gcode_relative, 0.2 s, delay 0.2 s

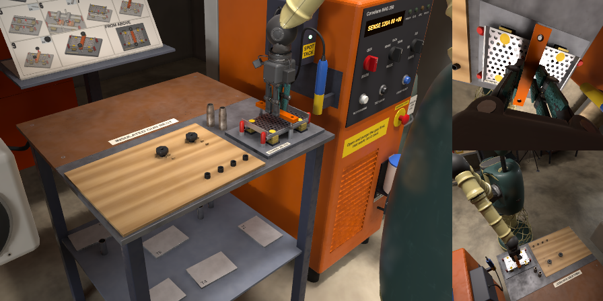R 612 -386 91, 0 0 -100, -31 -95 0, 24. Camera 124 692 646, 45 -73 -52, -85 -52 -1

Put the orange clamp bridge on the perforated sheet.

G91 G1 X-0.4 Y-0.2 Z-8.2 A0.0 B0.0 C0.0 S0.0
